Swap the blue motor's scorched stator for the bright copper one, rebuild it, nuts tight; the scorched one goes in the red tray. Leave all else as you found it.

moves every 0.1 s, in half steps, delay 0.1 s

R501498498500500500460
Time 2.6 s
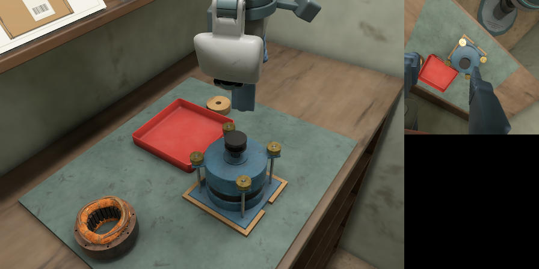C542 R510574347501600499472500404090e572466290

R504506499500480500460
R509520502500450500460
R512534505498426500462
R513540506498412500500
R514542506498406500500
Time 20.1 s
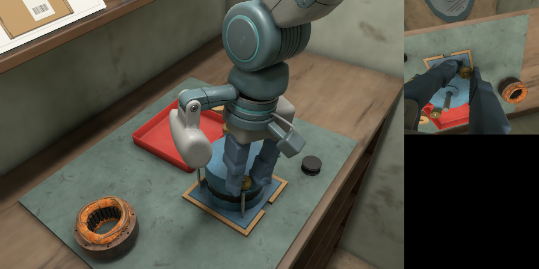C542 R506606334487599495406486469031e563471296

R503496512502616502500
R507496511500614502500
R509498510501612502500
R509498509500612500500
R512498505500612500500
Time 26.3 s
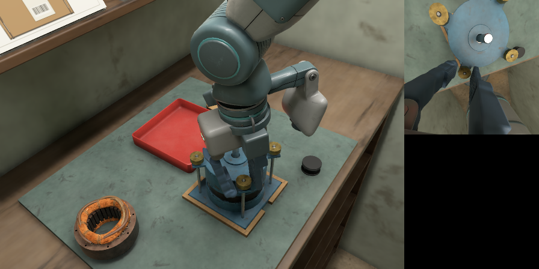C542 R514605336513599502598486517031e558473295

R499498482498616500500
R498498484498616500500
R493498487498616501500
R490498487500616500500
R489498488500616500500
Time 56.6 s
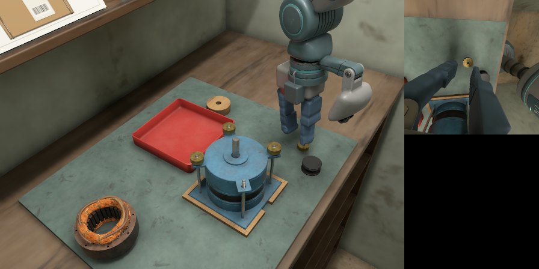C542 R543619375507599489550486415031e570487326

R444432487499600502500
R444436487499600502500
R439444486500600502500
R434454486498600502500
R428466486499600502500
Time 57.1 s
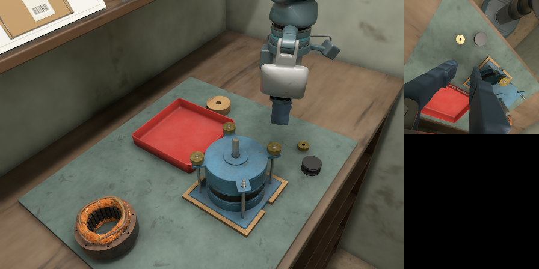C542 R528604373496599488467487407031e570480318

R424478485499600503500
R418488485500600503500
R419494485500598503500
R427498486499586502500
R441498489499570502500
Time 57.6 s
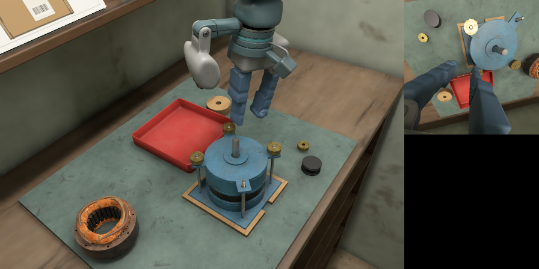C542 R508600370487599495407486465031e564479313

R467498492499542502500
R489496496
hold
R502496498502500500500
hold
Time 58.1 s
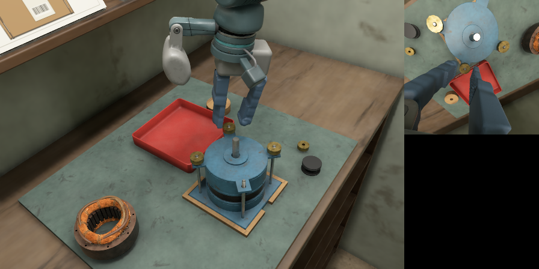C542 R502600369486599498402486490031e561480312

hold
hold
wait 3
R500512498
R500524498
R502528498
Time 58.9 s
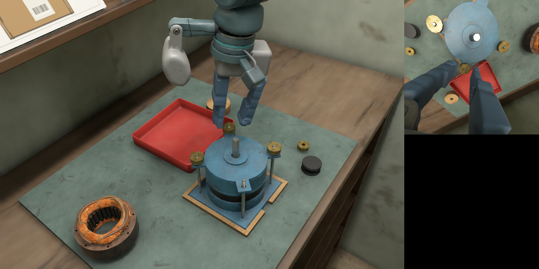C542 R502601369486599499401486490031e561480312

R502520498
R504510496
hold
hold
R502498498
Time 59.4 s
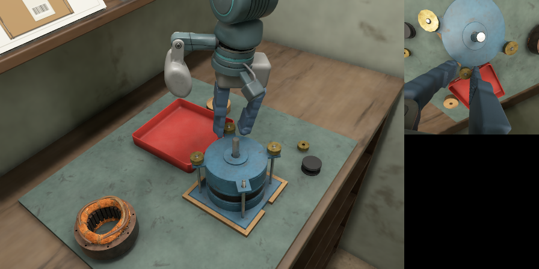C542 R502606369486599499401486490031e559482313

hold
R502498498500500500469
hold
hold
hold
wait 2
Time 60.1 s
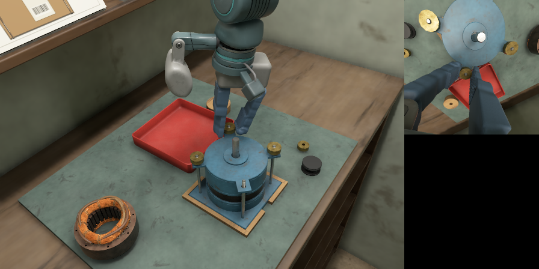C542 R502606369486599498402486490023e559482314

R500498496500488500500
R503498494502466500500
R503498490502436500500
R506498487502408500500
R509498486500390500500
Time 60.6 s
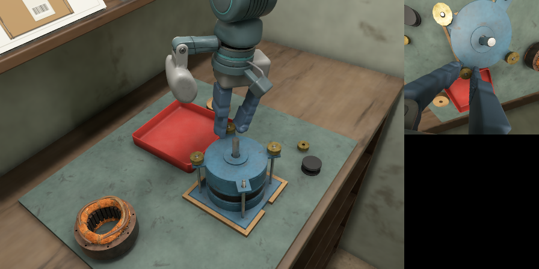C542 R503606368487599495409486462023e559483314

R511498488500386500500
R513498490500388500500
R514498491502388499500
R515498494502388499500
R515498495502388499500
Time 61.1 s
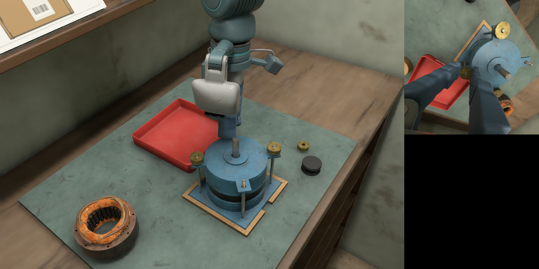C542 R505606366497599486482486403023e557485316

R514498499500388498500
R514498501500388498500
R513498504501388498500
R512498504501388498500
R510498506501388498500
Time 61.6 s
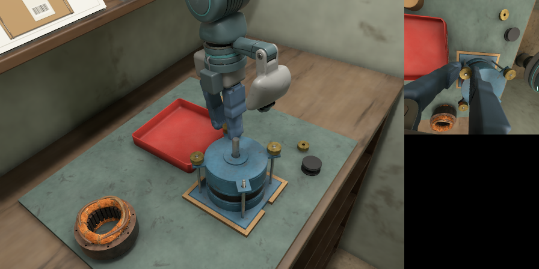C542 R508606367510599490571486431023e555487316

R508498509500388500500
R505498509500388500500
R503498510502388499500
R501498510502388500500
R497498508502388498500
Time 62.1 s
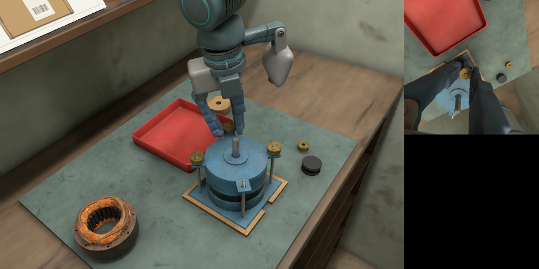C542 R509606370513599503597487521023e554486313

R498498506501412498500
R499498502501454498500
hold
hold
R503498497501500498510
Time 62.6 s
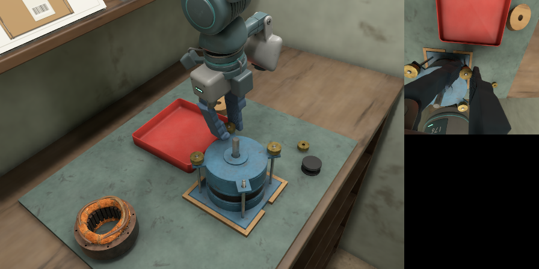C542 R508606371510599508575487565023e555484312

R503498497501500498508
hold
hold
R501498496502506501500
R504498495502532501500
R508496494500562500500
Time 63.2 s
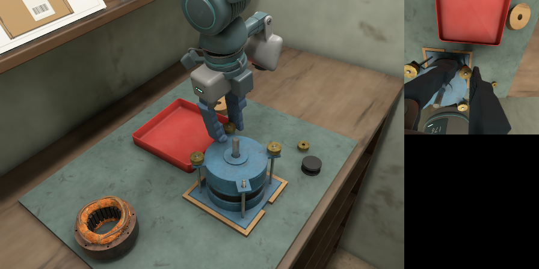C542 R509606371511599509576486564031e555484312

R507496490500592500500
R506498485500608500500
R502498482500616500500
R500498482500618500500
R497496484500618502500
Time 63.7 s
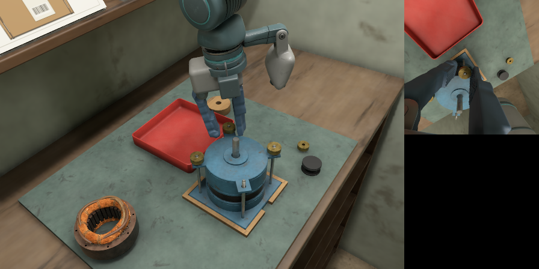C542 R510606369514599499599486493031e554486314

R495496485499618502500
R491498484498618501500
R488498486498618501500
R486498492499618502500
R487496496499618502500
